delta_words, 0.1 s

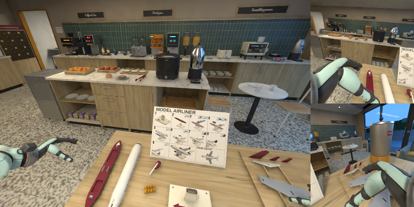R 465 452 229, -26 65 72, 94 0 34, 81, tips 13 -10 103, 18 89 104, 3 90 105. L -326 402 365, 72 65 26, 34 0 -94, 81, tips 13 10 103, 18 -89 104, 3 -89 105. Base. Head 10 25. Camera 656, 0 48 88, 100 1 0

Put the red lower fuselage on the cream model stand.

R right 1 near 1 tipaway 0t500500500i500500500m500500500 L right 1 up 1 near 1 tipaway 0 B506511499
